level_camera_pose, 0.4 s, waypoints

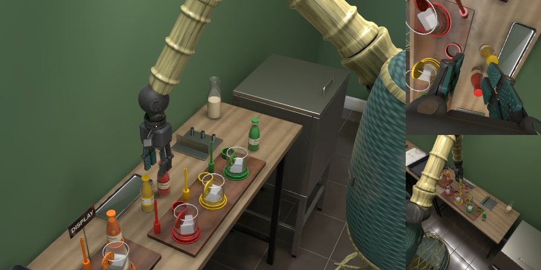R -136 919 1168, 0 100 0, -87 0 50, 44. Base. Camera 1946, 0 57 82, 100 0 0
R466730542500600500413500550044 B500500500

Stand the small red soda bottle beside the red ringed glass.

R467733561500600500413500550044
